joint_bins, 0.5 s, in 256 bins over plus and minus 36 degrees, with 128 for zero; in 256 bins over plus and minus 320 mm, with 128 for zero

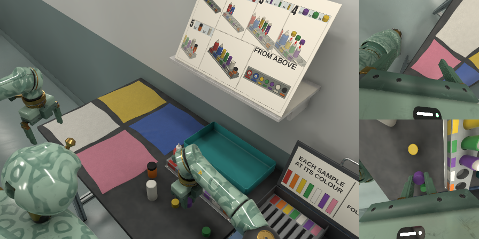R joints 108 47 -84 115 -126 118 -42, 491 -196 85, 0 0 -100, 94 -34 0, 26. L joints 150 68 -106 115 164 -133 7, 438 331 221, 0 -1 -100, 100 0 0, 110. Torso joints 174. Base. Camera -45 -443 962, 67 35 -66, 46 -89 0

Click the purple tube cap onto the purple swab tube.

155 117 118 74 135 141 80 1 128 128 128 128 128 128 128 255 128 128 128 128
